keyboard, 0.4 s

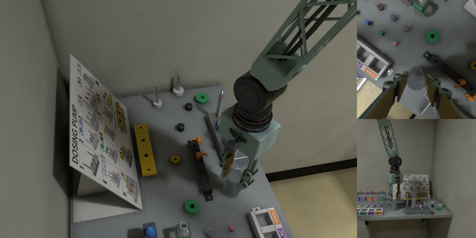R 191 804 539, 0 100 0, -67 0 74, 49. Base. Camera 885, 3 73 68, 100 -4 0

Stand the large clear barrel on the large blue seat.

> a1 r62 w25 q1 x5
